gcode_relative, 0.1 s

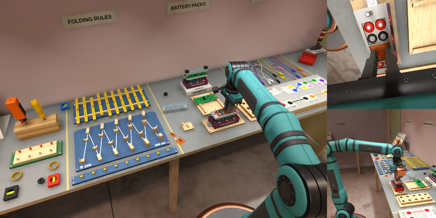R 413 -313 92, 0 0 -100, 91 -41 0, 18. Camera 63 454 809, 54 -51 -67, -69 -72 -2

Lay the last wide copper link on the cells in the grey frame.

G91 G1 X0.0 Y0.0 Z7.4
